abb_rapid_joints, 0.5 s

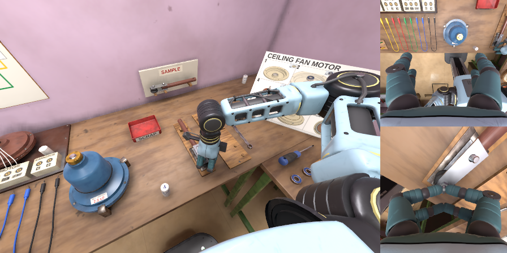R joints 101 62 -111 133 89 -83 117, 337 -210 40, -7 -6 -100, 67 -74 0, 3, tips 19 -9 109, 19 10 109, -19 5 107, -19 -5 107. L joints 161 30 -130 70 -38 115 -61, 412 241 459, 0 0 -100, 0 -100 0, 112, tips 19 66 131, 19 -66 131, -19 -66 131, -19 66 131. Torso joints 616. Base. Head -25 47. Camera 124 -33 516, 62 -29 -73, -42 -91 0
T_ROB_R: MoveAbsJ [101.1,62.4,-111.1,132.6,88.6,-82.6,117.0], vmax, fine, tool0;
T_ROB_R: g_MoveTo 3.0;
T_ROB_R: Set_thumb [18.6,-8.8,108.7];
T_ROB_R: Set_index [18.6,10.4,108.5];
T_ROB_R: Set_middle [-18.6,4.8,106.8];
T_ROB_R: Set_ring [-18.6,-5.1,106.6];
T_ROB_L: MoveAbsJ [160.6,30.4,-130.2,69.8,-38.2,115.0,-60.7], vmax, fine, tool0;
T_ROB_L: g_MoveTo 111.7;
T_ROB_L: Set_thumb [18.6,66.1,131.0];
T_ROB_L: Set_index [18.6,-66.1,131.0];
T_ROB_L: Set_middle [-18.6,-66.1,131.0];
T_ROB_L: Set_ring [-18.6,66.1,131.0];
Set_torso [616.4];
Set_base [0.0,0.0,0.0];
Set_head [-25.0,47.0];

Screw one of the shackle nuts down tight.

T_ROB_R: MoveAbsJ [99.3,62.8,-109.4,132.3,90.4,-81.4,147.1], vmax, fine, tool0;
T_ROB_R: g_MoveTo 0.0;
T_ROB_R: Set_thumb [18.6,2.1,99.7];
T_ROB_R: Set_index [18.6,-6.6,94.5];
T_ROB_R: Set_middle [-18.6,-8.1,95.8];
T_ROB_R: Set_ring [-18.6,7.9,95.6];
T_ROB_L: MoveAbsJ [160.6,30.2,-130.1,69.6,-38.2,115.1,-60.7], vmax, fine, tool0;
Set_base [0.1,0.0,0.0];
